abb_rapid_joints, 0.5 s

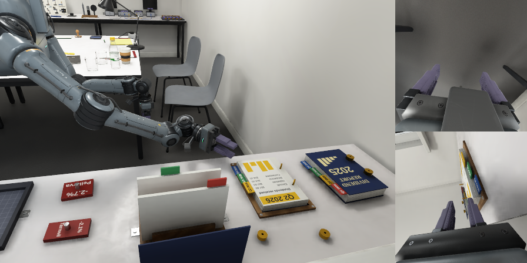R joints 50 38 -78 53 49 -62 -23, 689 -567 811, 54 -84 -9, -5 7 -100, 31. L joints 16 -8 -22 81 -6 -99 28, 490 45 635, 0 0 -100, 0 -100 0, 94. Torso joints 291. Base. Camera 303 -1183 1310, 32 79 -52, 94 -35 5
T_ROB_R: MoveAbsJ [49.8,38.4,-78.2,52.6,49.0,-62.4,-23.2], vmax, fine, tool0;
T_ROB_R: g_MoveTo 30.6;
T_ROB_L: MoveAbsJ [16.0,-7.5,-21.5,80.9,-5.8,-98.6,28.4], vmax, fine, tool0;
T_ROB_L: g_MoveTo 94.0;
Set_torso [291.4];
Set_base [0.0,0.0,0.0];

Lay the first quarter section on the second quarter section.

T_ROB_R: MoveAbsJ [52.9,53.7,-72.0,70.7,31.5,-58.5,-34.6], vmax, fine, tool0;
T_ROB_L: MoveAbsJ [15.9,-7.5,-21.7,81.0,-5.8,-98.5,28.5], vmax, fine, tool0;
Set_base [0.0,-0.1,0.0];
